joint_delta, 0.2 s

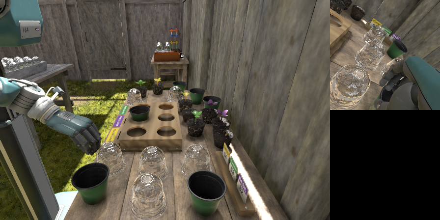R joints 12 81 -74 132 -24 -62 111, 333 -276 126, 21 -2 -98, 96 -21 21, 24, tips 15 27 124, 21 67 125, 4 66 125, -13 67 122, -28 68 109. Torso joints 853. Base. Camera 526 -764 470, 8 90 -43, 100 -9 -1

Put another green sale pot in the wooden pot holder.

R476523498479489484571500t500500500i500499500m500499500r500499500l500500500
